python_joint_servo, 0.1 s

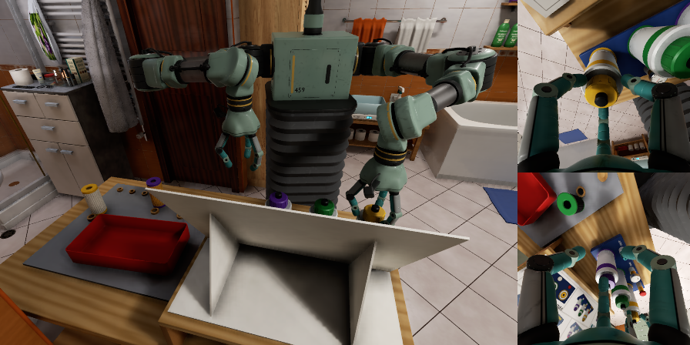R joints 95 51 -86 119 -123 118 104, 425 -235 257, 0 0 -100, -27 96 0, 61, tips 0 -39 146, 33 19 147, -33 19 147. L joints 97 18 -105 80 -110 95 -69, 564 82 188, 0 1 -100, -18 -98 -1, 58, tips 0 37 147, 32 -18 147, -33 -19 146. Torso joints 435. Base. Camera 1042 -192 626, -83 0 -55, 1 100 -2
right.servo_j([1.665, 0.888, -1.500, 2.081, -2.138, 2.052, 1.812])
right.gripper.move(0.061)
right.move_thumb(0.000, -0.039, 0.146)
right.move_index(0.033, 0.019, 0.147)
right.move_middle(-0.033, 0.019, 0.147)
left.servo_j([1.692, 0.319, -1.824, 1.391, -1.923, 1.653, -1.208])
left.gripper.move(0.058)
left.move_thumb(0.000, 0.037, 0.147)
left.move_index(0.032, -0.018, 0.147)
left.move_middle(-0.033, -0.019, 0.146)
torso.move(0.435)
base.move(0.000, 0.000, 0.000)

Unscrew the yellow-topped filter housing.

right.move_index(0.034, 0.019, 0.147)
left.servo_j([1.724, 0.314, -1.879, 1.395, -1.863, 1.600, -1.864])
left.gripper.move(0.053)
left.move_thumb(0.000, 0.032, 0.147)
left.move_index(0.028, -0.016, 0.147)
left.move_middle(-0.030, -0.017, 0.146)
